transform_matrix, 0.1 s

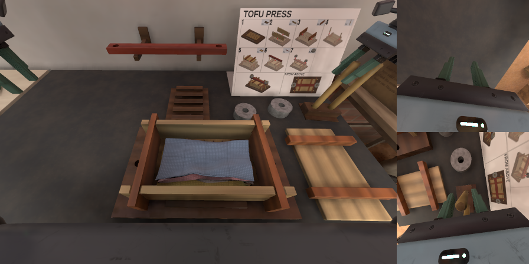R 612 -445 164, -1 36 -93, 100 -1 -1, 40. L 509 416 213, -1 -1 -100, -100 2 1, 40. Base. Head 0 55. Camera 228 0 407, 57 0 -82, 0 -100 0
right matrix: 0.010 1.000 -0.009 0.612 0.935 -0.006 0.355 -0.445 0.355 -0.012 -0.935 0.164; gripper: 0.040
left matrix: -0.017 -1.000 -0.009 0.509 -1.000 0.017 -0.009 0.416 0.009 0.009 -1.000 0.213; gripper: 0.040
base: 0.000 0.000 0.000
head: -0.001 0.959

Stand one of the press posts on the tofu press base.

right matrix: 0.010 1.000 -0.009 0.612 0.911 -0.005 0.412 -0.444 0.412 -0.013 -0.911 0.166; gripper: 0.027
